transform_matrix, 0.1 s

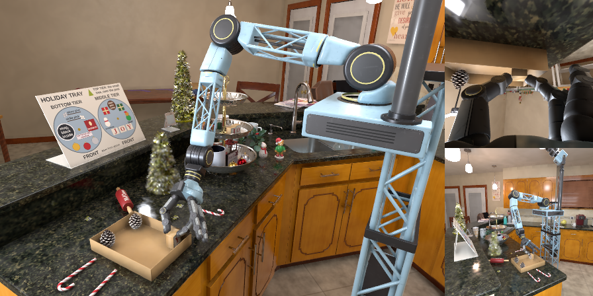R 513 416 62, -14 69 -71, -98 -19 1, 25, tips 0 -26 176, 30 105 172, 0 23 177, -30 107 171. Base. Camera -94 1044 681, 52 -78 -35, -83 -56 1
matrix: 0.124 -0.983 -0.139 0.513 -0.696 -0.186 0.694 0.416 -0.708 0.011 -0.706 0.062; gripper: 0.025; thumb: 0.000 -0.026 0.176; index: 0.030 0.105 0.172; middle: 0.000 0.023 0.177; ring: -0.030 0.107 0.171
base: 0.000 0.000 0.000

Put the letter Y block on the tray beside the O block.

matrix: 0.125 -0.983 -0.136 0.515 -0.696 -0.184 0.694 0.416 -0.707 0.008 -0.707 0.062; thumb: 0.000 -0.027 0.176; index: 0.030 0.109 0.169; middle: 0.000 0.024 0.177; ring: -0.030 0.109 0.169
